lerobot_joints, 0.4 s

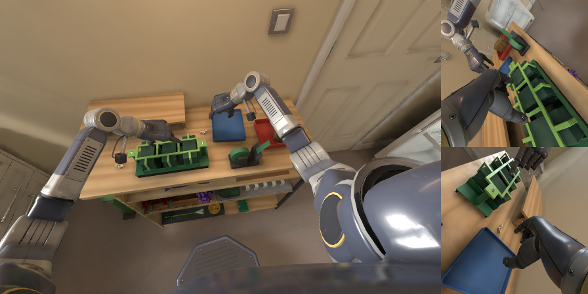R joints 30 49 -45 63 64 -73 -80, 621 -169 128, 32 -4 -95, 16 99 1, 44, tips 15 7 124, 15 87 126, 6 44 74, -10 40 66, -22 39 60. L joints 36 50 -65 81 73 -72 -73, 533 75 144, 31 -4 -95, 11 99 0, 59, tips 15 3 125, 15 -98 126, 7 -43 74, -10 -40 65, -21 -39 59. Torso joints 646. Base. Head -16 56. Camera 103 -20 695, 53 -15 -83, -27 -96 0
{"right_j1.pos": 30.4, "right_j2.pos": 49.1, "right_j3.pos": -44.9, "right_j4.pos": 62.9, "right_j5.pos": 64.3, "right_j6.pos": -72.6, "right_j7.pos": -80.2, "right_grip.pos": 46, "right_thumb_x.pos": 15.1, "right_thumb_y.pos": 6.7, "right_thumb_z.pos": 124.4, "right_index_x.pos": 15.2, "right_index_y.pos": 87.2, "right_index_z.pos": 125.7, "right_middle_x.pos": 6.1, "right_middle_y.pos": 43.8, "right_middle_z.pos": 74.1, "right_ring_x.pos": -10.2, "right_ring_y.pos": 40.0, "right_ring_z.pos": 65.8, "right_little_x.pos": -21.6, "right_little_y.pos": 38.8, "right_little_z.pos": 59.9, "left_j1.pos": 35.8, "left_j2.pos": 50.1, "left_j3.pos": -65.4, "left_j4.pos": 81.2, "left_j5.pos": 73.3, "left_j6.pos": -72.3, "left_j7.pos": -72.8, "left_grip.pos": 61, "left_thumb_x.pos": 14.7, "left_thumb_y.pos": 3.5, "left_thumb_z.pos": 124.8, "left_index_x.pos": 14.9, "left_index_y.pos": -97.6, "left_index_z.pos": 126.1, "left_middle_x.pos": 6.6, "left_middle_y.pos": -43.1, "left_middle_z.pos": 74.3, "left_ring_x.pos": -10.0, "left_ring_y.pos": -40.3, "left_ring_z.pos": 65.5, "left_little_x.pos": -21.2, "left_little_y.pos": -38.7, "left_little_z.pos": 59.3, "t1.pos": 645.8, "forward.pos": 0.0, "left.pos": 0.0, "turn_left.pos": 0.0, "pan.pos": -16.0, "tilt.pos": 56.1}

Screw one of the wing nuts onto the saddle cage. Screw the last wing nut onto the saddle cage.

{"right_j1.pos": 27.5, "right_j2.pos": 46.5, "right_j3.pos": -46.2, "right_j4.pos": 63.8, "right_j5.pos": 56.5, "right_j6.pos": -64.1, "right_j7.pos": -58.9, "right_grip.pos": 33, "right_thumb_x.pos": 15.9, "right_thumb_y.pos": 14.2, "right_thumb_z.pos": 124.4, "right_index_x.pos": 15.0, "right_index_y.pos": 78.2, "right_index_z.pos": 125.7, "right_middle_x.pos": 6.2, "right_middle_y.pos": 43.8, "right_middle_z.pos": 74.2, "right_ring_x.pos": -10.3, "right_ring_y.pos": 40.0, "right_ring_z.pos": 65.7, "right_little_x.pos": -21.6, "right_little_y.pos": 38.8, "right_little_z.pos": 58.9, "left_j1.pos": 40.3, "left_j2.pos": 52.0, "left_j3.pos": -63.8, "left_j4.pos": 83.8, "left_j5.pos": 73.6, "left_j6.pos": -74.5, "left_j7.pos": -64.6, "left_grip.pos": 32, "left_thumb_x.pos": 14.8, "left_thumb_y.pos": -16.8, "left_thumb_z.pos": 124.3, "left_index_x.pos": 14.9, "left_index_y.pos": -77.1, "left_index_z.pos": 125.2, "left_middle_x.pos": 6.6, "left_middle_y.pos": -43.2, "left_middle_z.pos": 74.7, "left_ring_x.pos": -10.1, "left_ring_y.pos": -40.1, "left_ring_z.pos": 66.3, "left_little_x.pos": -20.9, "left_little_y.pos": -39.0, "left_little_z.pos": 59.9, "t1.pos": 644.7, "forward.pos": 0.0, "left.pos": 0.0, "turn_left.pos": 0.0, "pan.pos": -15.9, "tilt.pos": 56.1}
